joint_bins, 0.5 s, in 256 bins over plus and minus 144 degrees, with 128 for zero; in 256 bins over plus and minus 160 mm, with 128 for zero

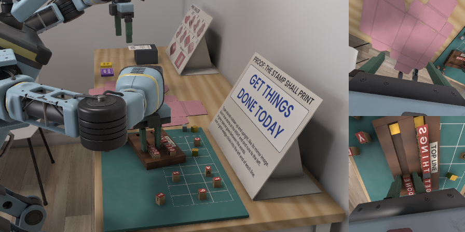R joints 125 63 -94 120 -90 88 149, 450 -293 49, 1 0 -100, 100 -4 1, 30. L joints 136 26 -71 87 102 -115 65, 520 137 273, 0 0 -100, 0 -100 0, 110. Torso joints 329. Base. Camera 74 -1271 620, 38 83 -41, 91 -42 1

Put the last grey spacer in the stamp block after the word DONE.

129 127 129 127 130 130 126 70 128 128 128 128 128 128 128 255 128 128 128 128
